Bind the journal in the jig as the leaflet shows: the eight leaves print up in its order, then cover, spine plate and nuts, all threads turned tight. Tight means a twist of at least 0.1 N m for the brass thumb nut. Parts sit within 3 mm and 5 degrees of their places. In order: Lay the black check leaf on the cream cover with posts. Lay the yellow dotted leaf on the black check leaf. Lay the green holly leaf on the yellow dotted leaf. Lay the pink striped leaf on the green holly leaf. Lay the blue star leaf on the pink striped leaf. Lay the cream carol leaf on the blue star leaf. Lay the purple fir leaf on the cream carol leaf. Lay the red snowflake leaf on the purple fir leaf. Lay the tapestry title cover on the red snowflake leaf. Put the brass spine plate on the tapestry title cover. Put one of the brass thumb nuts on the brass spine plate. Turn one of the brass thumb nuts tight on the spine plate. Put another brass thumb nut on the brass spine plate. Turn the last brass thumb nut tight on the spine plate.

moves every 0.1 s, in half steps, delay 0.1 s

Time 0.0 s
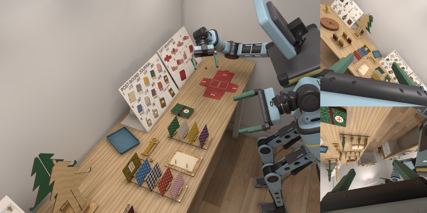C539 R549691562505550414600500506110e603709638 L555651415411543518498458591110e634693382

hold
R500494500 L500494500
R500478500e502478501 L502480499e500484500
R502460501499500502500e504458499 L504462499499500502500e499468502
R502446501e505446497 L504448499e504454501
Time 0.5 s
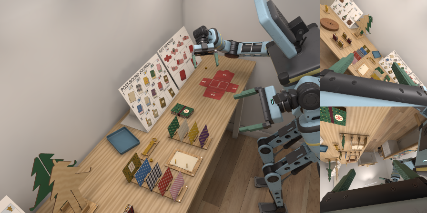C539 R550686562505550414600501506110e603704638 L556645415411542518498458591110e634689382

R502444501e504444495 L504444501e509444498
R501446498502500501500e505442495 L502446499502500501500e509446498
R501454498e507446496 L502454499e508454500
R500462500500500500500e509452496 L500462500500500500500e508458500
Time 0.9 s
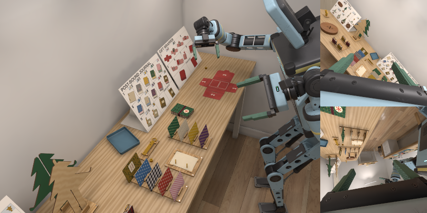C539 R550674562505551414600502506110e604692637 L556634415411542518499457590110e636677382

R500464500e512454495 L500464500e508460500
R499468502e514454494 L498466499e510460501
R498480501e517456492 L494478500e510468501
R496498501501500498500e514474494 L492496500499500498500e506482502
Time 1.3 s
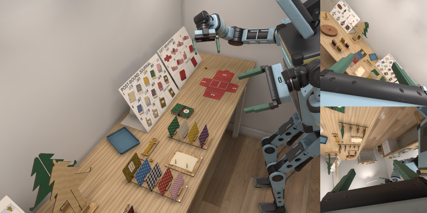C539 R550667562505551414600502507110e607682635 L556627415411541518499458591110e638669382

R496508499 L494506500e499496502
R498508499 L496506501501500498500
R500496500500500500500 L502496501
R502492501
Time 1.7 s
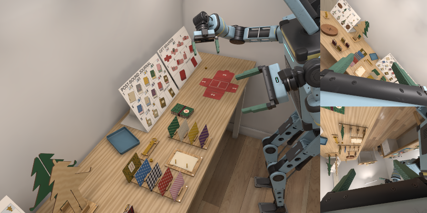C539 R549669562505551414600500507110e608681635 L555628415411543518498458591110e638669382

hold
hold
B501502499
B502505499
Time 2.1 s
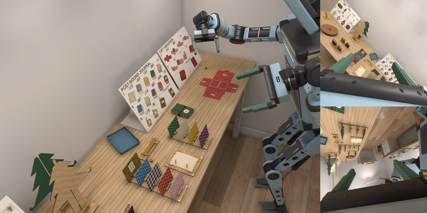C539 R549668562505551414600500506110e608681635 L555627415411543518498458591110e638669382

B502507498
B503509497
B503511497
B504513497
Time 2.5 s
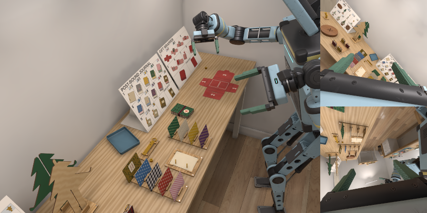C539 R548668559505551414600500506110e607681631 L553627412412543519499458591110e635668379

B505514496
B506516495
B506519494
B507521493
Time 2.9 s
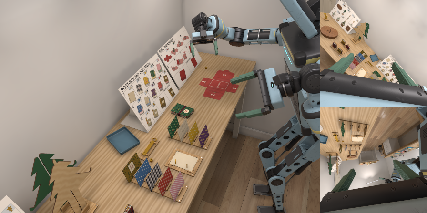C539 R545668555503550414600500504110e605681626 L548627408412543520500458591110e630668372

B507522493
B508524493
B508525493
B509527492
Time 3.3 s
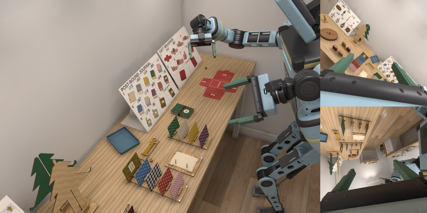C539 R541668547501551414600501502110e603681617 L540627400412543522502458591110e622668364

B510529491
B510530491
B510531491
B511533490
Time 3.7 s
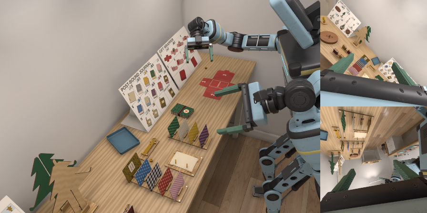C539 R536668539499551414600500499110e599681607 L531627392413543524505458591110e612668353

B511534490
B512535490
B512535489
B512537489
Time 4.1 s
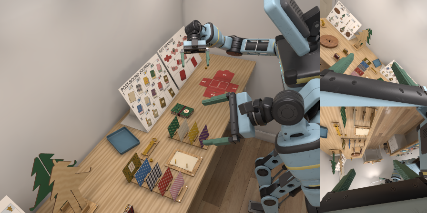C539 R530668528496551414600501496110e595681594 L520627382414543527508458590110e599668340

B512538489
B513539489
B513538488
B513539488
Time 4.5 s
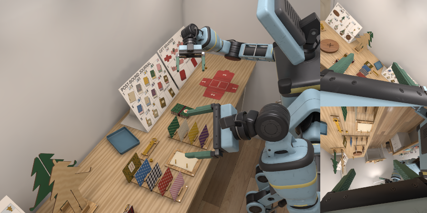C539 R522668517493551414600501493110e590681581 L507628371415543530511458590110e585668327

B514540488
B514540488
B514540488
B513540488
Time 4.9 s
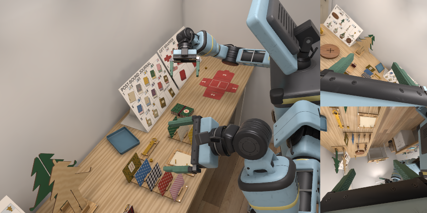C539 R514668506490551414599501489110e584681568 L494627361416543533514458590110e570668314

B513540488
B513540488
B513539488
B513539489
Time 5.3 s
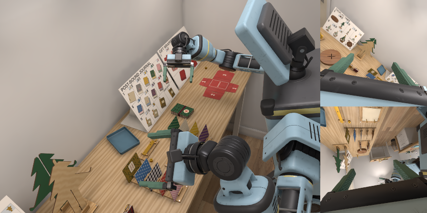C539 R505668496487551415599501485110e578681554 L480627351417543536517458589110e554668301

B513539489
B513538489
B513537489
B512536489
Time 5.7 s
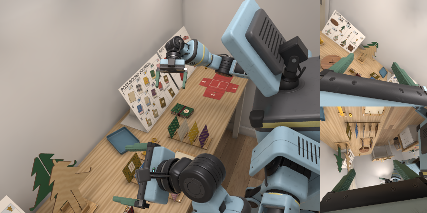C539 R497668485484551415598501482110e571681542 L466628341419543539520458588110e539668289

B512535489
B511534490
B511533490
B511532490
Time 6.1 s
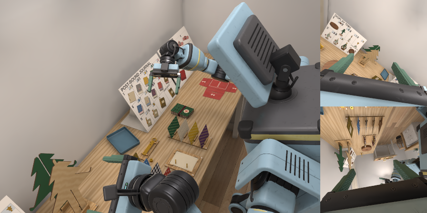C539 R489668477481551416598501479110e565681530 L454627334420543542523458588110e524668279

B510531491
B510529491
B509527492
B509526492
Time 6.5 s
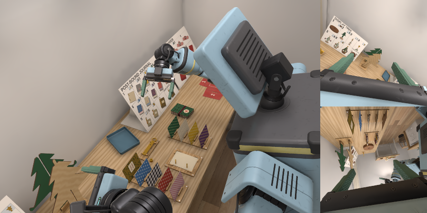C539 R481668469479551416597501476110e559681521 L443627328421543544526458587110e512668271

B508525493
B507523493
B507522494
B507520494
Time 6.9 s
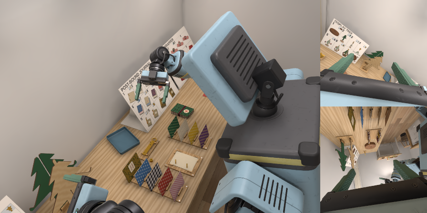C539 R476668464477551417597501474110e554681514 L434627323422543546528458586110e502668265

B506517495
B505515495
B504514496
B504512496
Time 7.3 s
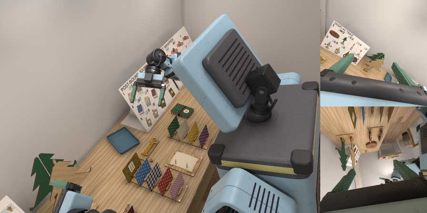C539 R472668460476551417596500473110e551681509 L428627320423543547529458586110e495668261

B503510497
B503507498
B502505499
B501503499
